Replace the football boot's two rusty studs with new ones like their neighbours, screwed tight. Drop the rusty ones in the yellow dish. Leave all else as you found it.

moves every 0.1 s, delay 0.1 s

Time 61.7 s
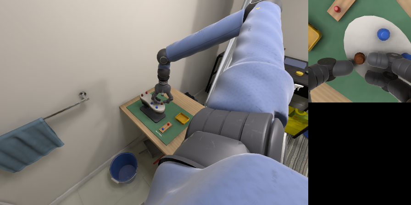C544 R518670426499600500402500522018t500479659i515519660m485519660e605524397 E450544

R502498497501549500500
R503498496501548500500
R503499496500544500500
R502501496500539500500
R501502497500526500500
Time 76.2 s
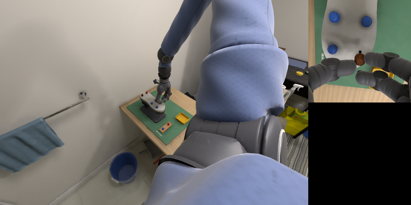C544 R520663422500600500568500574004t500484660i515516661m485505658e560477393 E450544

Re501502502
hold
hold
R507496497500507501500
R516495495500515501500
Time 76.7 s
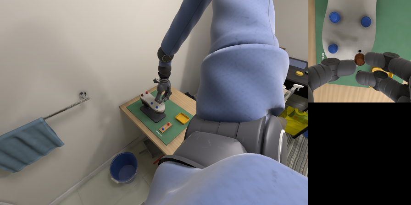C544 R520662422500600500569500573004t500484660i515516661m485505658e560476392 E450544

R528501493500523500500e527507498
R536510491500531500500i500491495e533514500
R543518490500538500500t500507496i500490494m500499500e541521501
R547523490500543500500i500489494e544526501
R547528490500544499500t500509495i500488494m500498499e543530502
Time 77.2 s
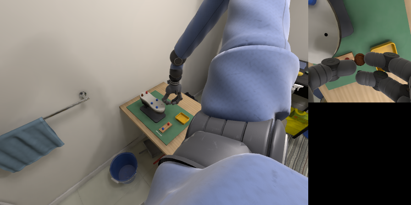C544 R539667419499600500597501525004t500484660i515516661m485505658e577480391 E450544

R544531490500544499500i500488493m500498498e539534503
R536532492501540499500t500510494i500487493m500497499e533535504
R528530494501534499500m500498499e528534504
R517525497500526500500e520531505
R508519498500518500500
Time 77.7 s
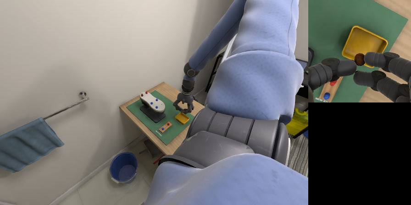C544 R558684416500600500588500453002t500484660i515516661m485502656e596496391 E450544

R503510498501509499500
Rt500509495i500488493m500501500
Rt500506497i500490495m500503502
R500497499500500500500t500505497i500491495m500504502
R500498499
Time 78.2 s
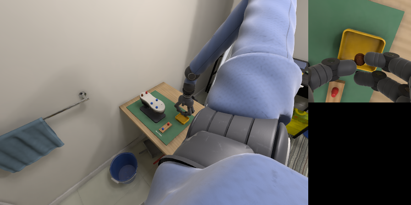C544 R560689416500600500582500442003t500484660i515516661m485503657e600502393 E450544

R499500499
R497507500
R495514501
R494520501
R494522501
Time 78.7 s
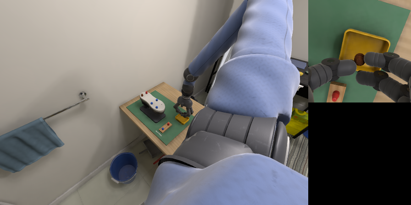C544 R558693416500600500582500442004t500484660i515516661m485505658e601506394 E450544

R496516500
R498509498
R499505498
R501504498
hold
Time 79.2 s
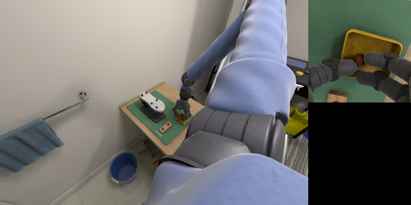C544 R556701417500600500582500442004t500484660i515516661m485505658e604517396 E450544

hold
hold
Rt500503499i500495498
Rt500499500i500499500
Rt500498500i500502500m500502500
R500499499t500497500i500503500m500503500
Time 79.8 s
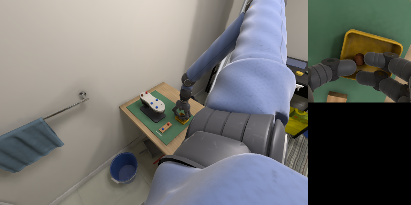C544 R557702417500600500582500442004t500483660i515515661m485505658e604518396 E450544

Rt500495500i500506500m500509501
Rt500494499i500507499m500513501
Rt500496498i500503499m500512501
Rm500508501
Rt500500499
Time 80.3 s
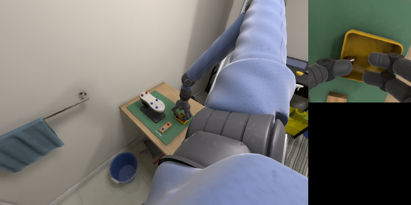C544 R557702417500600500582500442020t500477659i515522660m485517659e604518396 E450544

hold
hold
hold
hold
hold
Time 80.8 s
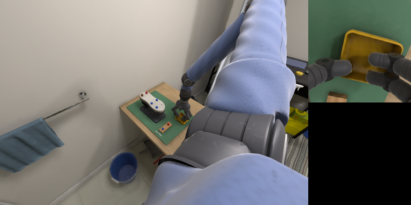C544 R557702417500600500582500442022t500477658i515521660m485521660e604518396 E450544

R500496499
R500492499
R500487498
R500481498
R500478499
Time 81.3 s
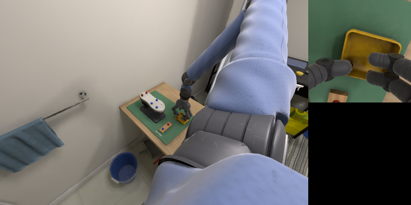C544 R557699417500600500582500442022t500477658i515521660m485521660e603515395 E450544

R500481499
R501487499
R500494499e496498501
Re498502502
hold
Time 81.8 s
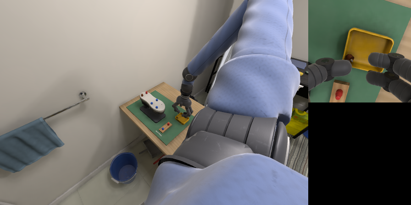C544 R557691417500600500582500442022t500477658i515521660m485521660e601506394 E450544

hold
hold
R505495495
R508491489
R498485479
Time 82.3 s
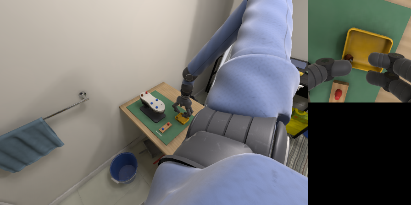C544 R558691416500600500582500442022t500477658i515521660m485521660e600505394 E450544

R484480471
R471478465
R462480462500501500500e491495502
R457484464e489502506
R456489467e490511510
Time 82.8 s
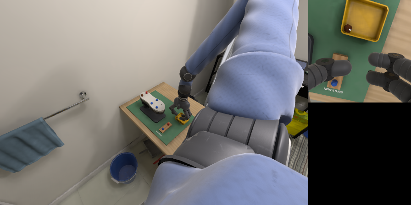C544 R547682401500600501581501442022t500477658i515521660m485521660e597498392 E450544

R459497473e490521514
R462505479
R466510485e499538515
R475515493e500538513
R483520500e503540511
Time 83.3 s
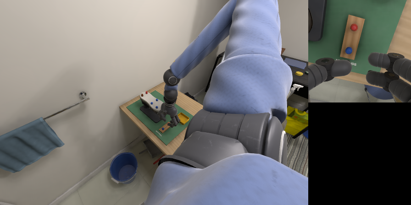C544 R526682388500600500581500441022t500477658i515521660m485521660e592509400 E450544

R486521502e508542508
R491519504e504532506
R495516505e498519505
R498508504501501500500e501510502
Re503505500
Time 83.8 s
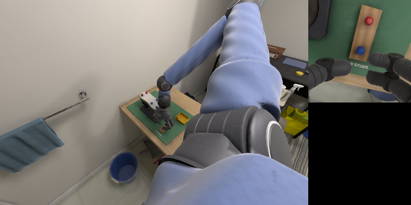C544 R519693389500600500581500441022t500477658i515521660m485521660e590525405 E450544

hold
R500498498
R500500498
R500506498
R501512497500499500500
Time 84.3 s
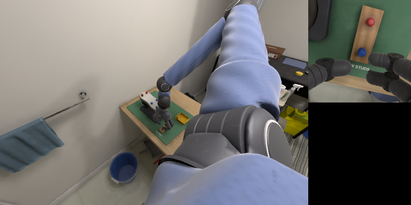C544 R519694390500600500580500441022t500477658i515521660m485521660e590526405 E450544

R501516496
R502517496500499501500
R501515497
R501511498
R500508498
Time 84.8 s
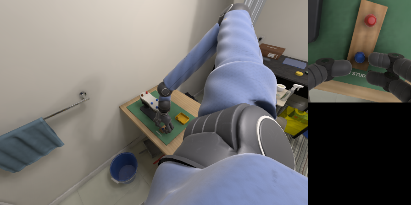C544 R520703389500600500581500442022t500477658i515521660m485521660e587531407 E450544

R500506498
R499504499
R500502499
R500502499
hold
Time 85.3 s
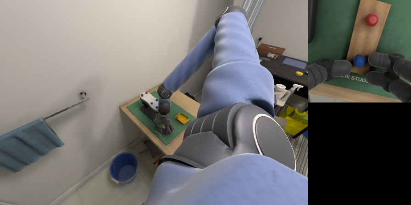C544 R520706389500600500581500442022t500477658i515522659m485521659e584533408 E450544

Rt500501501m500501501
Ri500500501
R500501499
R500498499
R501496499i500499501m500500501
R501496499
hold
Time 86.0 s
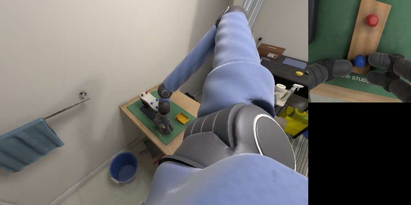C544 R520706389500600500581500442021t500478659i515522660m485522660e585533408 E450544

hold
hold
Rt500505500i500494500m500494500
R500498499
Ri500494500m500494500
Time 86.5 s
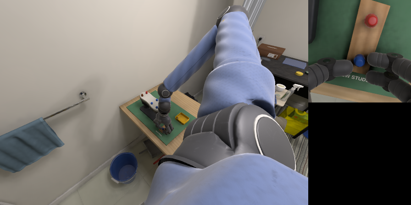C544 R520705389499600500581500442016t500480659i515519661m485519661e586533408 E450544

Rt500503500i500494500m500494500
Rt500499500i500499500m500494500
Ri500500499m500494499
Rm500494499
Rt500502499i500497499m500499499
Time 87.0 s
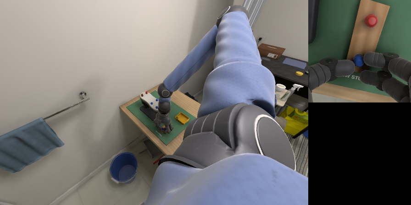C544 R520705389499600500581500442009t500481659i515515661m485510660e586533408 E450544

Rt500504498i500496499m500500499
hold
Rt500504498i500495498m500499499
Rt500505498
Ri500494497m500498499
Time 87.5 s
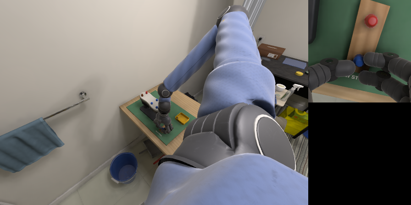C544 R520705389499600500581500442007t500482659i515515661m485509659e586533408 E450544

Rt500506497
hold
Rt500507497i500492497m500498500
hold
Rt500508496i500491496m500498499
hold
Ri500489495m500498499
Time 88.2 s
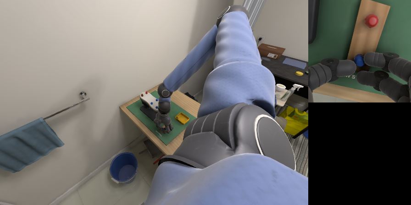C544 R520705389499600500581500442005t500483659i515515661m485506658e586533408 E450544

hold
hold
R500498499
R500497499
R500494498
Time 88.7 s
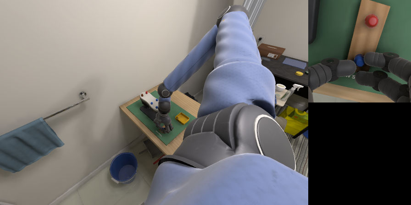C544 R520705389499600500581500442004t500483659i515515661m485504657e586532408 E450544

R500490498500499500500
R500485499500493500500
R501480499500486500500e513492493
R501475499500480499500e519493491
R501471500500477499500e507480493
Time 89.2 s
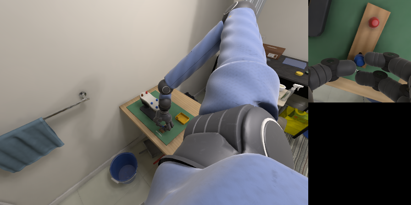C544 R520697389499600500589500454004t500483659i515515662m485504657e590529405 E450544

R501469502500475500500e484456496
R501466505501473500500e479447494
R501465507501472499500e489455491
R502463510500469499500e498461487
R503458518499463500500e500457482
